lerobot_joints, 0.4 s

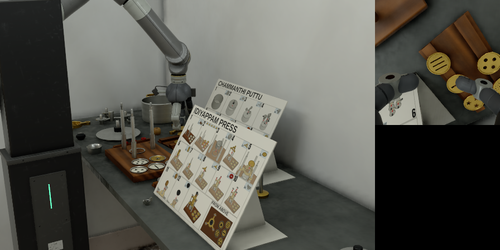R joints 71 54 -29 98 27 45 -94, 31 -564 863, 0 1 -100, 78 -63 -1, 52, tips 0 -39 161, 30 125 157, 0 37 163, -30 122 159. Torso joints 845. Base. Camera -1656 331 1437, 84 -46 -29, -49 -87 -3
{"j1.pos": 71.0, "j2.pos": 54.3, "j3.pos": -29.0, "j4.pos": 97.6, "j5.pos": 26.7, "j6.pos": 45.3, "j7.pos": -93.8, "grip.pos": 34, "thumb_x.pos": 0.0, "thumb_y.pos": -38.7, "thumb_z.pos": 160.6, "index_x.pos": 30.3, "index_y.pos": 124.5, "index_z.pos": 157.1, "middle_x.pos": 0.0, "middle_y.pos": 36.6, "middle_z.pos": 163.2, "ring_x.pos": -30.3, "ring_y.pos": 122.4, "ring_z.pos": 159.1, "t1.pos": 844.6, "forward.pos": 0.0, "left.pos": 0.0, "turn_left.pos": 0.0}

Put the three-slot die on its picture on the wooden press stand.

{"j1.pos": 71.6, "j2.pos": 55.0, "j3.pos": -28.1, "j4.pos": 97.2, "j5.pos": 27.5, "j6.pos": 44.0, "j7.pos": -94.6, "grip.pos": 34, "thumb_x.pos": 0.0, "thumb_y.pos": -38.8, "thumb_z.pos": 161.1, "index_x.pos": 30.3, "index_y.pos": 124.2, "index_z.pos": 157.4, "middle_x.pos": 0.0, "middle_y.pos": 36.7, "middle_z.pos": 163.5, "ring_x.pos": -30.3, "ring_y.pos": 125.2, "ring_z.pos": 156.4, "t1.pos": 844.6, "forward.pos": 0.0, "left.pos": 0.0, "turn_left.pos": 0.0}
